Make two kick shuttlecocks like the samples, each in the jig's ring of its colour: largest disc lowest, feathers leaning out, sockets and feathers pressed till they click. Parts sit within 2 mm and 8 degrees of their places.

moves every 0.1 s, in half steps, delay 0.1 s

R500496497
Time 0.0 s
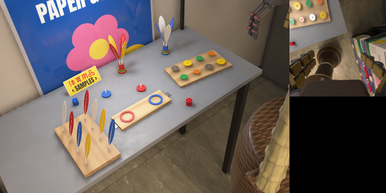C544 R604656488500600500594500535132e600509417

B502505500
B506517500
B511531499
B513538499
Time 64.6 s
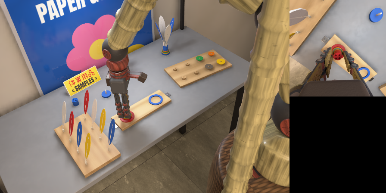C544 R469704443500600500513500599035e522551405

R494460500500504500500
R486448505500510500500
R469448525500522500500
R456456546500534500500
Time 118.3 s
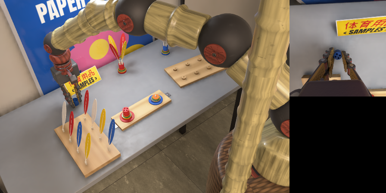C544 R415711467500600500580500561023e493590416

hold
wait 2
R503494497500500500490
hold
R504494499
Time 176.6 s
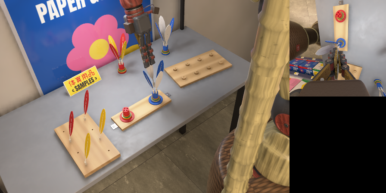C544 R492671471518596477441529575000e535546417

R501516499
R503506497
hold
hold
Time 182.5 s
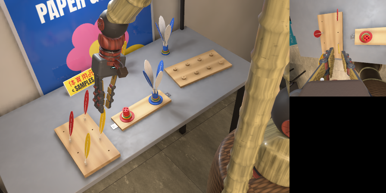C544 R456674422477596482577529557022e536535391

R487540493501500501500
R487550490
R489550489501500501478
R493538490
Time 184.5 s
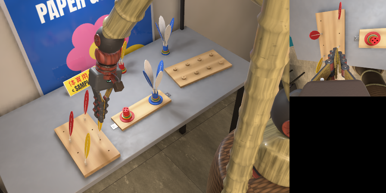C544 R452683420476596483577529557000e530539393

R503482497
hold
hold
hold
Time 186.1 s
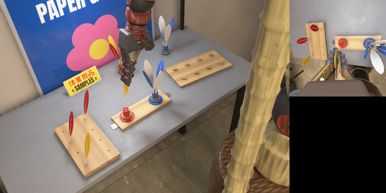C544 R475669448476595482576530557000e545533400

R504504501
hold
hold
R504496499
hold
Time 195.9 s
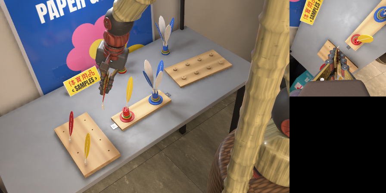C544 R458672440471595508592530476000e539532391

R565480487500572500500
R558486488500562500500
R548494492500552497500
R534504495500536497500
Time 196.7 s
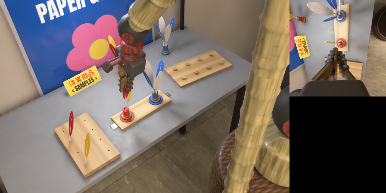C544 R475671437482596523558529424000e547526382

hold
hold
R503508497
R503518497
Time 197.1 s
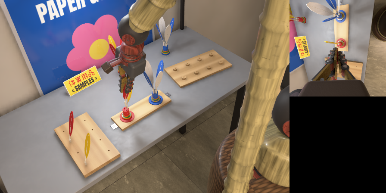C544 R475671437482595523558530424000e547526382

R504522499500498500500
R503514500
R504506501
R503500500500500500500
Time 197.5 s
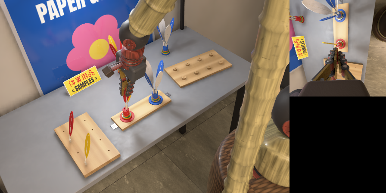C544 R475675437482596523559529425000e545528383

hold
hold
R503498497
R504502499
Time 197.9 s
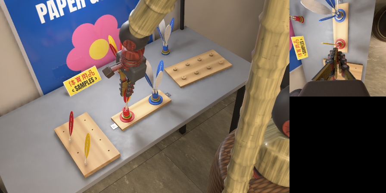C544 R475675437482596523559529425000e545528384

R503506500
R503508500
R501510499
R501514499
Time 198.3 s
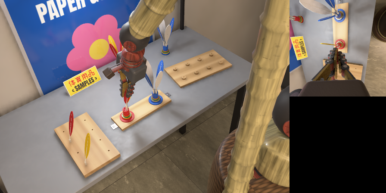C544 R475676437482596523559529425000e544529384

R501518499
R503498500
hold
hold
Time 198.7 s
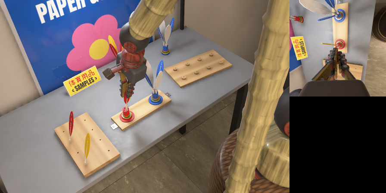C544 R475676437482596523559530425000e544529384

hold
hold
hold
hold
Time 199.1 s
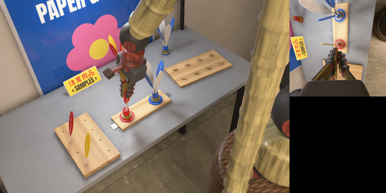C544 R475676437482596523559529425000e544529384

R501500499
R501504499
R501508499
R504510499
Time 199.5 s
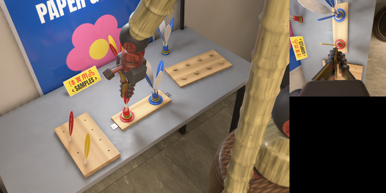C544 R475677437482596523559529425000e544529384

R504510499
R504510499
R503510497
R503514497
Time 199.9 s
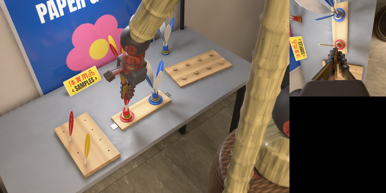C544 R475679437482595523559530425000e543530385

R501518499
R500498500500500500500
R503498500
hold
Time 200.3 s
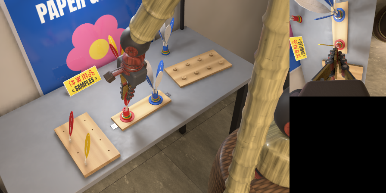C544 R475679437482595524559530425000e543531385

R504498499
hold
hold
R503498500499500499510
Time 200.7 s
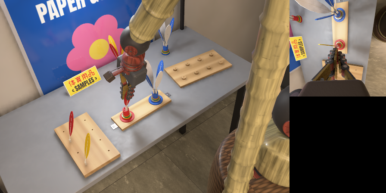C544 R475679437482595524559530425000e543530385

R503498500499500499509
hold
hold
hold
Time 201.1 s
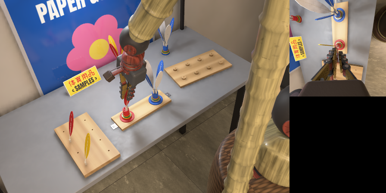C544 R475679437482596523559529425009e543530385

R503496497
hold
hold
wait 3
R504486496500500500507
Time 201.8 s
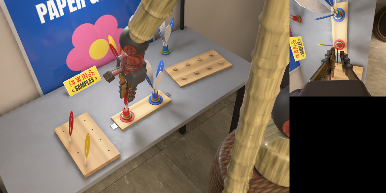C544 R475679437482596523559529425015e543530385

R507474493
R511454489
R514440483500498500500
R510428479500488503500
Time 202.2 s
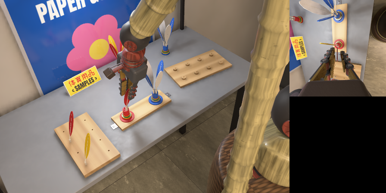C544 R476673435482596523559529425021e546528383

R503426475500474500500
R483440474500456500500
R459460475499442499500
R432488479499432499500
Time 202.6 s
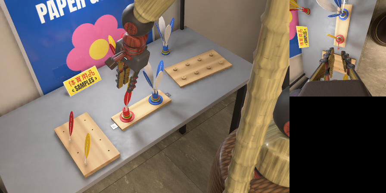C544 R475661431477595519574530439022e555522377

R411504480499426499500
R400520480500422500500
R396524482499422501500
R396526482499422501500
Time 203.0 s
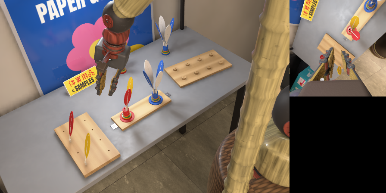C544 R457662427472596506594528482022e546525381

R397524483500424503500
R405524483500424503500
R418526482500428503500
R439526484499440501500
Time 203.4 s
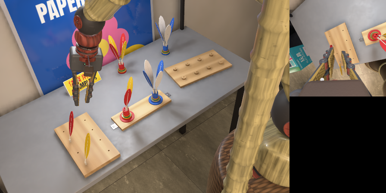C544 R437668424473596491591528531022e530534389

R459524487499454501500
R479518490500472503500
R493512493500486503500
R500504494
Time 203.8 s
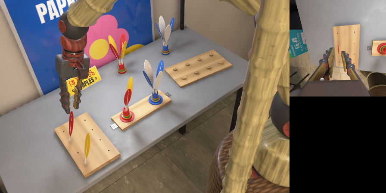C544 R429673422477596483578529555022e520542393

R503500497
hold
R503498500500500500500
hold
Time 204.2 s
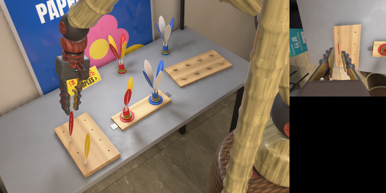C544 R429673421476596483578529556022e520542393

R501500499
R499506496
R496520493
R492536491501498501500
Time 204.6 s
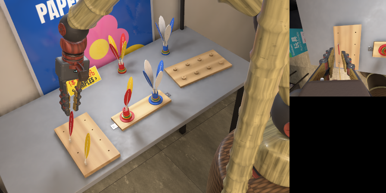C544 R429675421477596483578529556022e519543393

R490548490
R489552489
R492542491500500500478
R494530494
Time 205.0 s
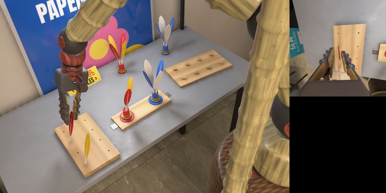C544 R426685419477596483577529557022e514548394

R499514496
hold
hold
hold
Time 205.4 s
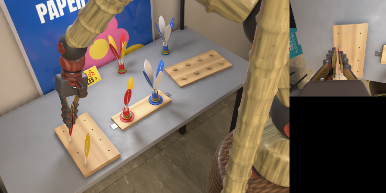C544 R425688419477596483577529557003e512551395

hold
R501494499
R501488499
R501478499
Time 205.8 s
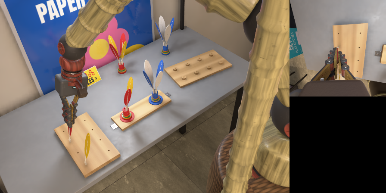C544 R425688419477596483577529557000e512551395

R504468499
R504464499
R504466499
R501474499
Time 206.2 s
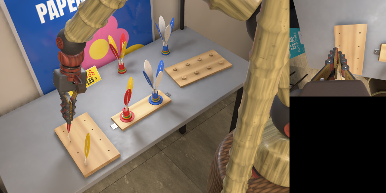C544 R425683419476596483577529557000e514548394

R501482499
hold
R504494499
hold
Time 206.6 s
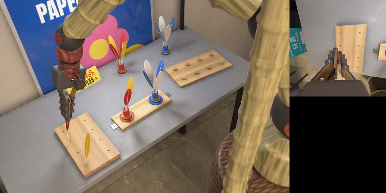C544 R425680419477596483577529557000e515547393

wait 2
R508494503500492500500
R515492510500484500500
R529486522500468500500
R541484530500456500500
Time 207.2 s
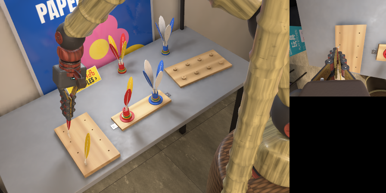C544 R426680420478596482574529561000e516547394

R552480539500442500500
R559478543500434500500
R563476545500430500500
R564476546501428499500
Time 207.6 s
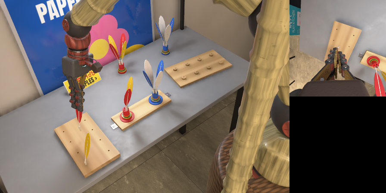C544 R435676427485596475547529583000e518547399

R563476548501428499500
R562476546501428499500
R562476546501430499500
R563476548501430499500
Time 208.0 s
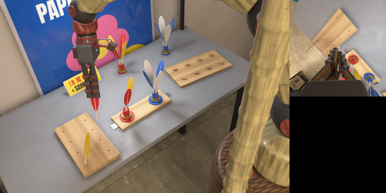C544 R447672436498596471502529596000e520547405

R562478546501430499500
R557482545501434499500
R549490536501444499500
R538500527501458499500
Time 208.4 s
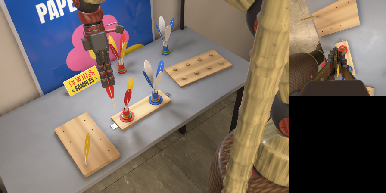C544 R459669446512596474458529586000e522547407

R522506514501474499500
R511508506501488499500
R506504503
R504500499500498500500
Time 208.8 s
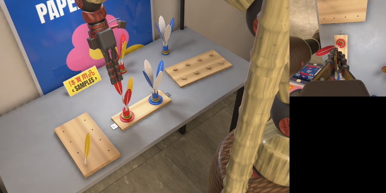C544 R464670450518596477441529576000e522548408

hold
hold
hold
R503508500500506500500
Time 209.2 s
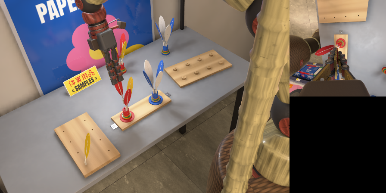C544 R464670450518596477441529575000e522548409

R504518501500512500500
R506522500500510500500
R504514499
hold
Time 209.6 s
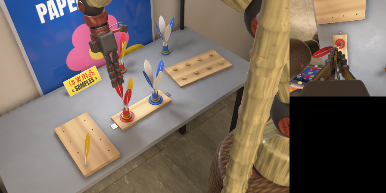C544 R464674450517596476445530578000e521549410

hold
hold
hold
R501498499
R501502499
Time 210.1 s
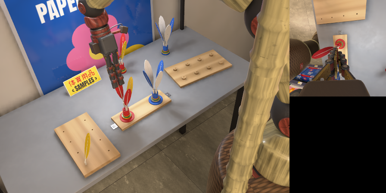C544 R464675450517596476445529578000e521550410

R503506497
R503508497
R504508499
R503508500
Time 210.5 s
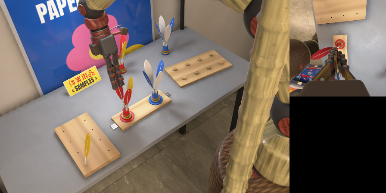C544 R464676450517596476445529578000e521550410

R504508499
R503508497
R503508497
R503510497
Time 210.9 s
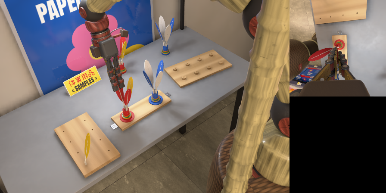C544 R464678450517596476445529578000e520551411

R503514497
R504518499
R504522499
R503496497
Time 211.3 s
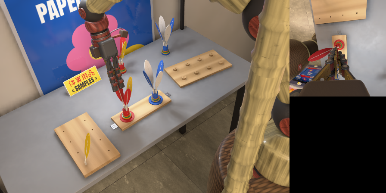C544 R464679450517595476445530578000e519553411

R504496496
hold
hold
hold
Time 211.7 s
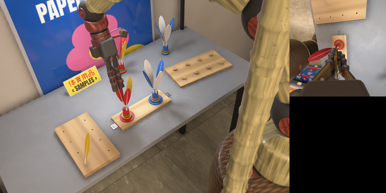C544 R464679450517595476445530578000e519552411

hold
R504498499501500501510
R506498497501500501509
hold
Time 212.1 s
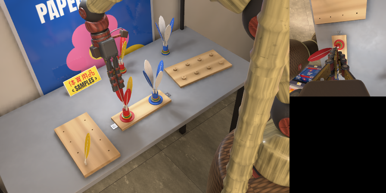C544 R464679450517596476445529578000e520552411

hold
hold
hold
hold
R501496499
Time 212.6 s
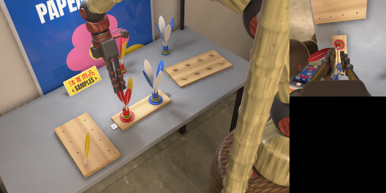C544 R465679450517596476445529578015e520551411

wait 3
R501486501500500500507
R500474503
R496454510500502500500
R493440513500504500500
